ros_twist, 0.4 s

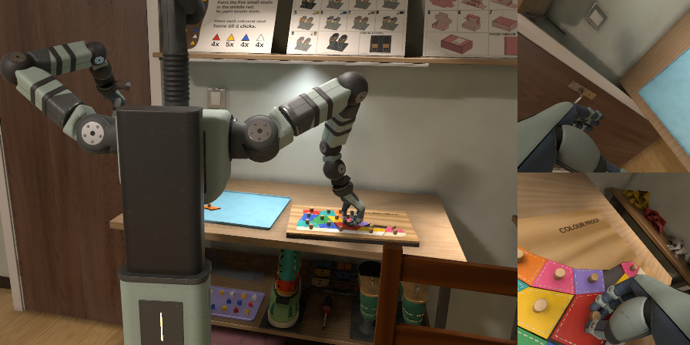R 332 -497 815, 12 18 -98, 0 -98 -18, 9, tips 12 26 106, 20 47 106, 5 47 105, -9 35 53. L 440 299 1117, 0 0 -100, -100 0 0, 81, tips 13 10 103, 18 -89 104, 3 -89 105, -11 -90 102. Base. Camera -1097 -281 1364, 96 6 -26, 6 -100 2

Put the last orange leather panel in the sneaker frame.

right_twist: {linear: {x: 0.003, y: 0.011, z: 0.047}, angular: {x: -0.04, y: 0.02, z: 0.04}}
right_gripper: {position: 0.016}
right_thumb: {thumb_x: 0.000, thumb_y: -0.011, thumb_z: -0.001}
right_index: {index_x: 0.000, index_y: 0.013, index_z: 0.000}
right_middle: {middle_x: 0.000, middle_y: 0.013, middle_z: 0.000}
right_ring: {ring_x: 0.000, ring_y: 0.000, ring_z: 0.000}
left_twist: {linear: {x: 0.000, y: 0.000, z: 0.000}, angular: {x: 0.00, y: 0.00, z: 0.00}}
left_gripper: {position: 0.081}
left_thumb: {thumb_x: 0.000, thumb_y: 0.000, thumb_z: 0.000}
left_index: {index_x: 0.000, index_y: 0.000, index_z: 0.000}
left_middle: {middle_x: 0.000, middle_y: 0.000, middle_z: 0.000}
left_ring: {ring_x: 0.000, ring_y: 0.000, ring_z: 0.000}
cmd_vel: {linear: {x: 0.000, y: 0.000}, angular: {z: 0.000}}
